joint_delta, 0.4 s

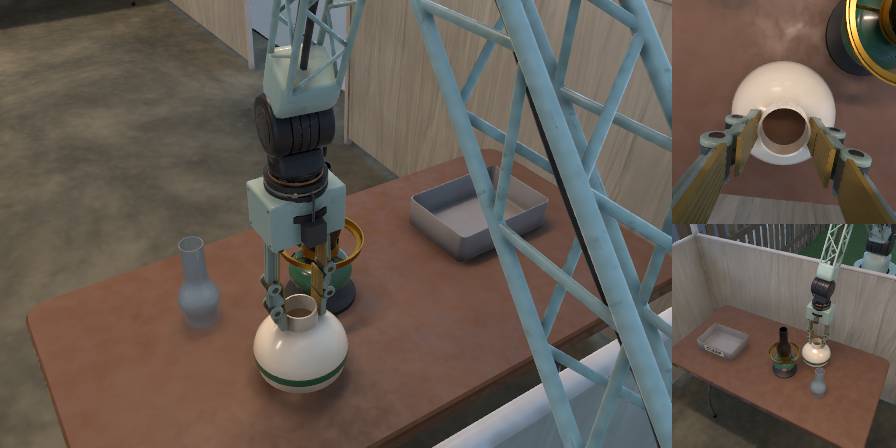R joints 7 42 112 0 24 -7, 742 -90 884, 2 0 -100, 0 -100 0, 57. Torso joints 151. Camera 69 253 1611, 68 -42 -60, -52 -86 1

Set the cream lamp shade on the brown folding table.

R500511511501467499490
